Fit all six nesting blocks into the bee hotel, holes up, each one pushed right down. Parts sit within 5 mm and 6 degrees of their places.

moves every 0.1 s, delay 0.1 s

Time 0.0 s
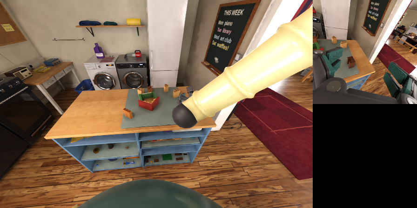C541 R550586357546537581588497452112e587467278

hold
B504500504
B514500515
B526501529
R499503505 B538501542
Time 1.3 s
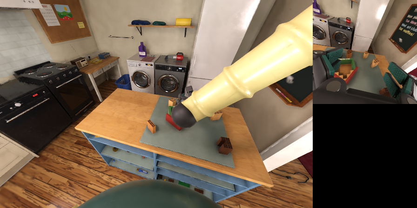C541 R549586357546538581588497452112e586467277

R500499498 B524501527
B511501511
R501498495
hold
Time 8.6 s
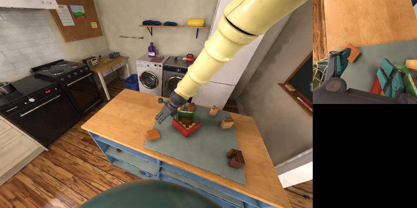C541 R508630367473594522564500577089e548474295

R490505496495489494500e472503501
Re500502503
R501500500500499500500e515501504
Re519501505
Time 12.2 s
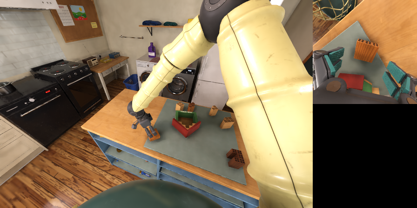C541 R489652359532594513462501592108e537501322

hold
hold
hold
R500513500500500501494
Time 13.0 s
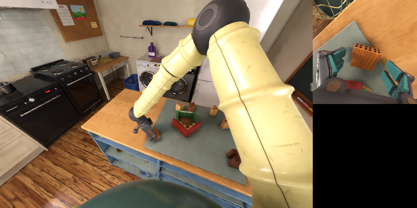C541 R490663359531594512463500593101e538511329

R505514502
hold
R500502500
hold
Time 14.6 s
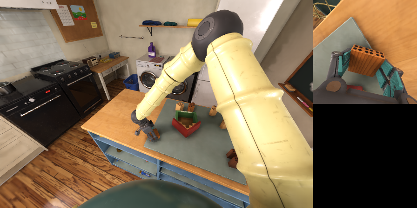C541 R491666360531594512463500593076e539513330

R500482500498503505500
R501481499497506509500e539494500
R501486498495508513500e550500503
R502490498495509516500e553503502
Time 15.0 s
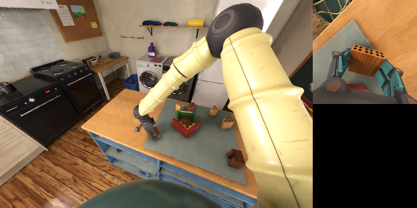C541 R491659360516599505472500596076e553511330

R503492498496509516500e553506501
R503492498496509516500
R504493498497509516500
R505495498497510516500
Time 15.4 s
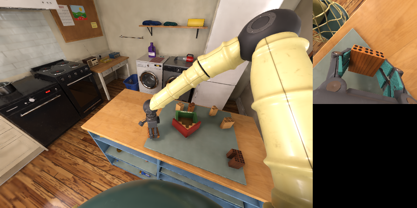C541 R493656359496600500484499599076e575513330

R506496497498510516500e550513495
R506496497499509516500
R507496498499509516500
R507497497499509517500e534503489
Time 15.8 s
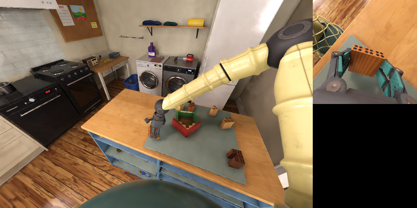C541 R495654358472596500498500600076e595518327

R507498497500509517500e522495488
R506497497501509516500e518493488
R506497498502510515500e518497489
R507498498502510516500e521502491
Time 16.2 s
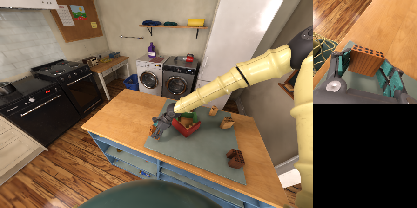C541 R498653357450586507513500599076e604516322

R508499498503509516500e527510492
R507500499504509515500
R506501498504509515500
R506502498504509516500
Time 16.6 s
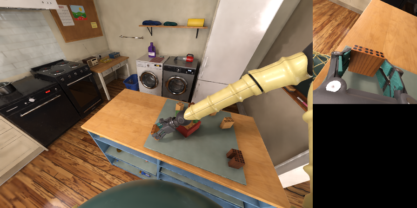C541 R501653356433572519527499596076e616522319

R505504498505509516500
R505506499506510515500e523530500
R504507499506510515500e520533501
R502508499507509515500
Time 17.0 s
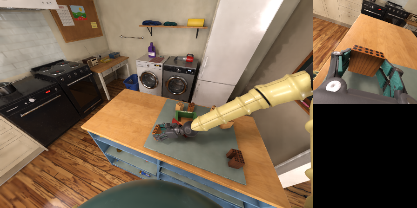C541 R504656356421550537542500591076e627535318

R502508499507509514500
R502506500506508511500
R500504500505505508500
R499502500503503505500
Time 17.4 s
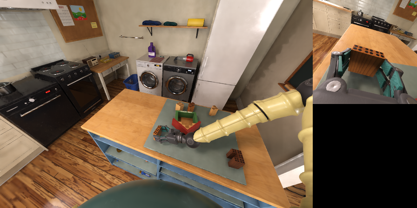C541 R504658356419535547551499586076e634551318

hold
hold
hold
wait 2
R499500500
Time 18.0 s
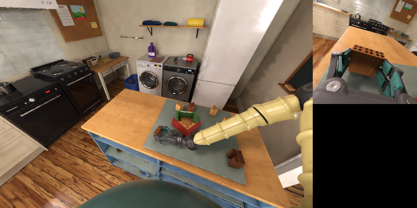C541 R504658356419533549552500586076e635553318

hold
hold
hold
R499503500
R499507500
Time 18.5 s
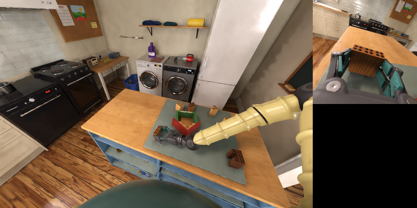C541 R504659356419533549552500586076e635554319

R500507500
R500505500
R500503500
hold
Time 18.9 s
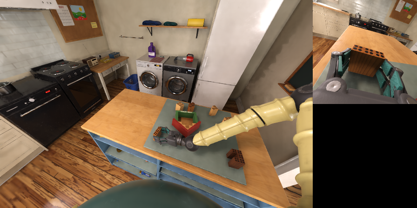C541 R504661356419533549552500586076e635556319

hold
R500502500500500500520
hold
hold
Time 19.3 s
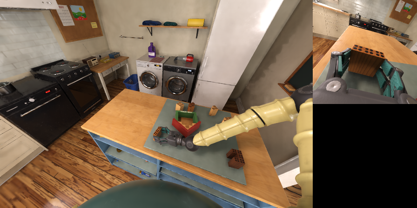C541 R504662356419533549552500586091e635557319

hold
R499499499
hold
R500491500e498488499
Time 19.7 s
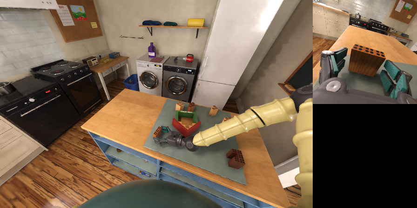C541 R504661356419533549552500586096e635557319

R500475500
R499462500500501499500
R499458500499502499500
R499466500499506498500e487457494
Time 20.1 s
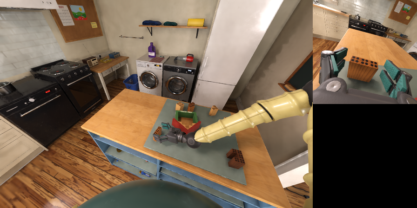C541 R504647356420534550553500585096e635542315

R499482501498512497500e470459506
R499493502497516496494e460464513
R500496502496518496500e458469514
R501496501496518496491e457472513
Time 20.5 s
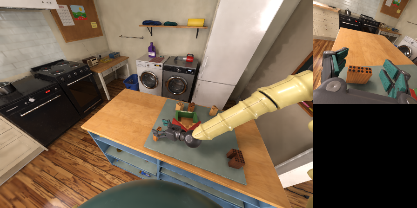C541 R505641357437541566572500569088e620527318

R501496500496518496500e457475512
R500496501496518496492e458478510
R499496501496518497500e459480509
R499496501495518497491e460482507
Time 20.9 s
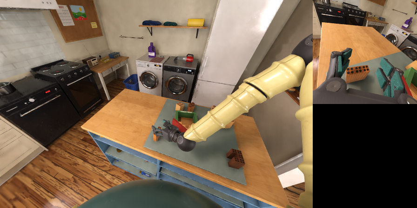C541 R505639357458548577588501548074e604517322

R500495501495518497500e462483505
R499496501495518497492
R498496502495518498500
R497498502495518499494
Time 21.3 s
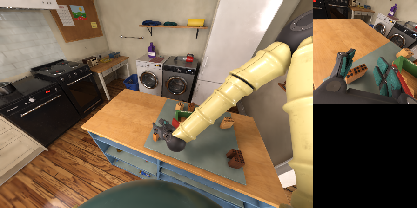C541 R505637357478554581596500526061e589510324

R496499502495518499500
R496499503495518499496e469493503
R496500503495518499500e471494503
R495501503495518500500e476498504
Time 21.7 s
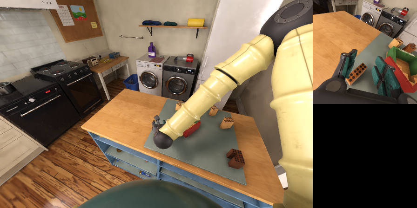C541 R503637359500561579600500500052e577507325

R496502503495517500500
R497503502494517501500
R497503501494518501500
R498504500495517501500
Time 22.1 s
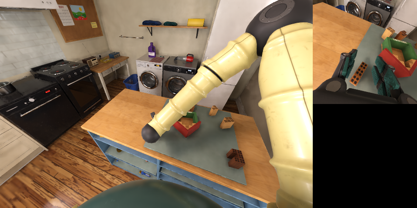C541 R502638359520567571596500473052e570509328

R499505500496517502500
R500505500496516502500
R501505500496513501500
R500503500497508501500
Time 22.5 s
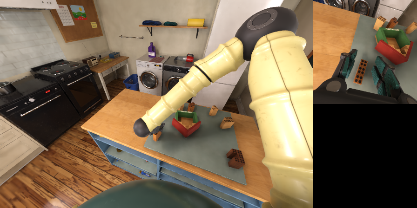C541 R502640359534573560587500450052e567513330

R499501500499504501500
hold
hold
hold
R500511499500500499495
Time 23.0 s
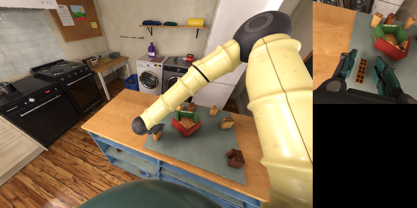C541 R502641359535573559586501448052e567514331

R501521498
R500521500
R500516501
R500508499
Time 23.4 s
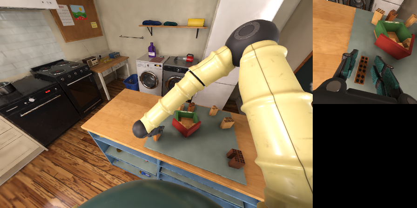C541 R502648359536573559586500448047e564520334

R500502499
hold
R500500500500500500460
R500500500500500500460
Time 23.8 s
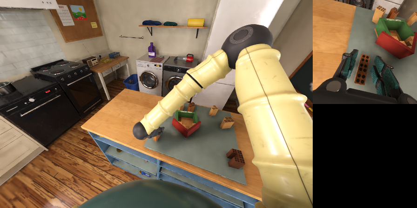C541 R502650359536573559586500448043e564520335

R500500500500500500460
R500500500500500500476
hold
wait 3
R500485500501499500500
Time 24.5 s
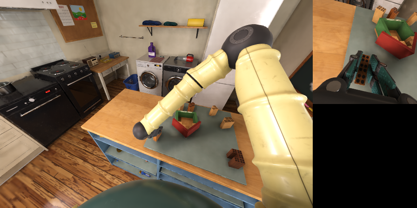C541 R502650359535573559586500448024e564520335

R501470501501498500500e509475486
R506459503500496500500
R514456506499495500500
R526461512500494500500
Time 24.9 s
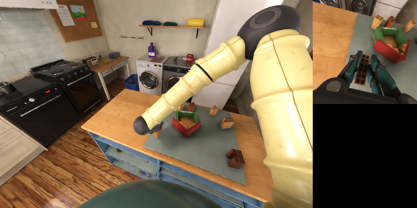C541 R505634360532573561588500453024e573508327

R537469517500494500500
R542480520500493500500
R545487522500493500500
R546494521500494500500
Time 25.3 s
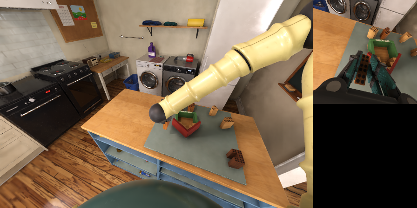C541 R523624369526573564593500462024e596501315

R547497522500494500500
R547499522500494500500
R546499521500494500500
R546499521500493500500e540505475
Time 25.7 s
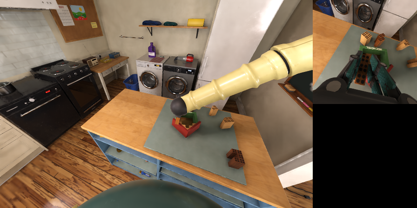C541 R543623379520573565596500471024e617504305

R546500522501493500500e537506475
R546500522501494500500e536508475
R544500521500494500500
R536502517500495500500
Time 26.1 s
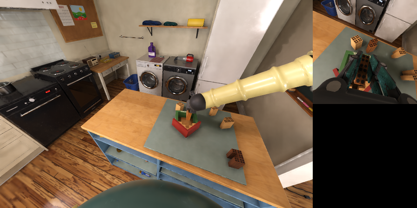C541 R566623390512573567598500482024e632507294

R526505512500496500500
R513504506
hold
R499499500
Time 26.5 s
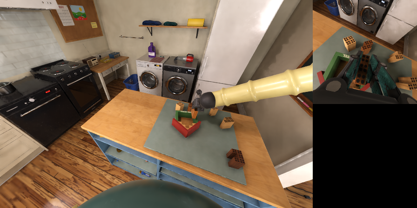C541 R571625392510573568599500485024e637509291

hold
R500501500
R501507500
R501514501
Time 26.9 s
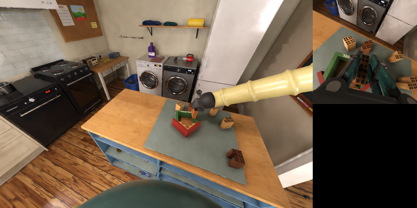C541 R571626392510573568599500485024e638510292

R500516501
R500516501
R500517500
R501521500
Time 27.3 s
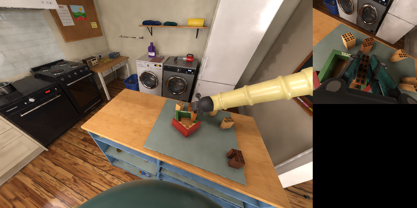C541 R572634393510573568599500485024e639516296

R502524501
R502524502
R501519501
R500514500
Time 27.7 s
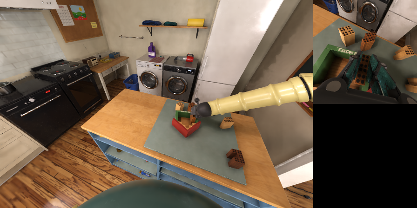C541 R572644393510573568599500485024e640524300

R500509500
R500506500
hold
hold
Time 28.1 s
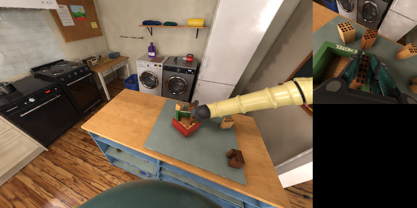C541 R573647394510573568599500485024e641526301

R500501500500500500510
hold
hold
hold
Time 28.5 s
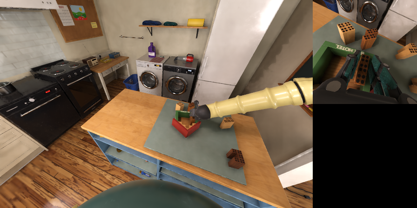C541 R573647393510573568599500485034e641526301

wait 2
R504486500498499500500
R511473500495498500512
R527474498490496501500e494458474
R542486497486495502529
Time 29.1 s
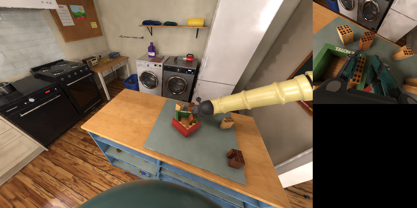C541 R579639393508578562599499488045e640515294

R544493498486495502500
R540498499487496501500
R536499499488496500512
R535498499489497500500e506499491
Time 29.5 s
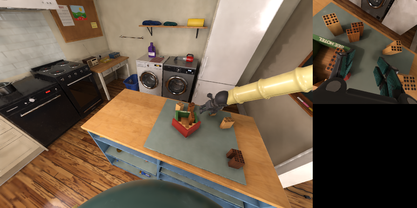C541 R599637392502590544600500496075e634502288

R537499499489497500500e527518487
R540502498488496500500e534527486
R546502498486495500500
R549501498484494500500
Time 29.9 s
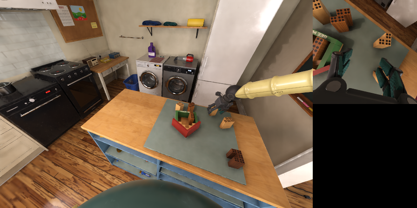C541 R617638391499597526600500502075e647513282

R551502497483494499500
R550506497484494499500
R540513498486495498500
R527517499489496498500
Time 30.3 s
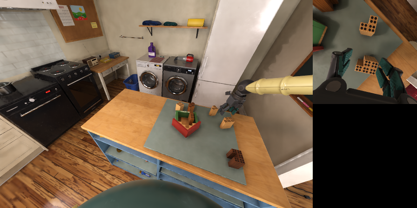C541 R637642390499600504599501511075e654525283

R512511500494498498500
hold
R499499499500500499500
hold
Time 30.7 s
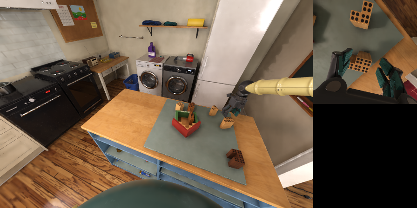C541 R639643390500600500599500512075e654527286

R500502500500500500497
R500511500
R499519499500500499500
R499519499
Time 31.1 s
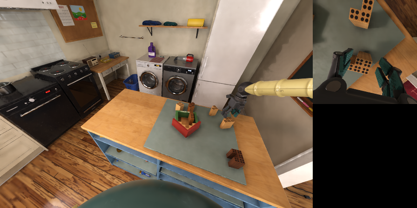C541 R639649390500600500599500512072e654529287

R499514500
hold
hold
R499499499500500500460
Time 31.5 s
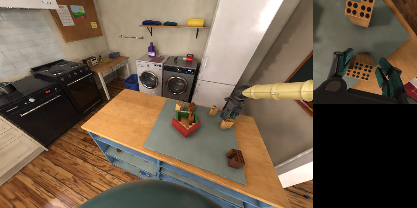C541 R639652390500600500599500512072e653531289

R499500500500500500460
R500500500500500500460
R500500500500500500460
R499499500500500500490
R499499500500500500490
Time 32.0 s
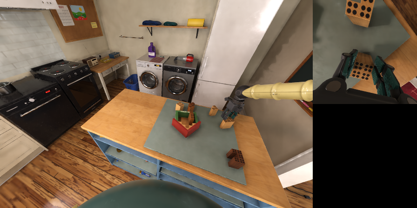C541 R639652390500600500599500512050e654531288

R499499500500500500490
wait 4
R500487500500498500500
R499473500500496500500e499487492
R494462500500491500500e498483490
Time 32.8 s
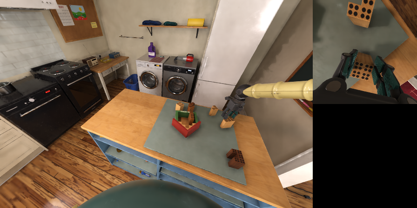C541 R639646390500600501599500515050e653528286

R487459500500486500500e498484490
R477464502499483500500
R469470503499482500500
R462478504500482500500
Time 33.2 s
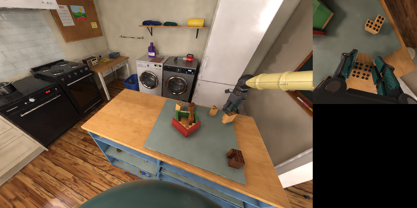C541 R630631391500600500592500538050e652522284

R458483504500483500500
R457490503500483500500
R456494503500483500500
R455497504500483500500
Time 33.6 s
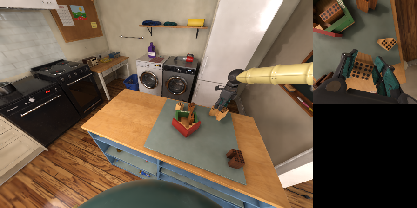C541 R609626392501600501577499564050e647518288

R456499504499483500500
R456499504500483501500
R456499504500483501500e484497517
R456500503500483500500
